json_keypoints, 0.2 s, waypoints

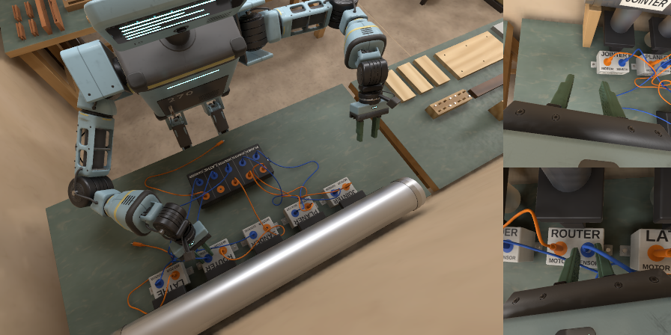R 622 -195 73, 53 14 -84, 25 -97 -1, 26. L 525 463 199, 61 -11 -79, -18 -98 0, 44. Base. Camera 725 -94 935, -34 19 -92, 45 89 2
{"right": {"points": [558.3, -212.2, 173.1, 616.4, -173.2, 73.0, 627.8, -217.4, 72.8]}, "left": {"points": [452.4, 476.1, 293.9, 519.6, 431.7, 199.4, 531.0, 494.8, 199.6]}, "base": [0.0, 0.0, 0.000]}

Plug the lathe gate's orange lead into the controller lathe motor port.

{"right": {"points": [553.1, -213.8, 183.6, 611.0, -174.7, 83.4, 622.4, -218.9, 83.2]}, "left": {"points": [452.4, 476.0, 293.8, 519.6, 431.6, 199.3, 531.0, 494.7, 199.5]}}
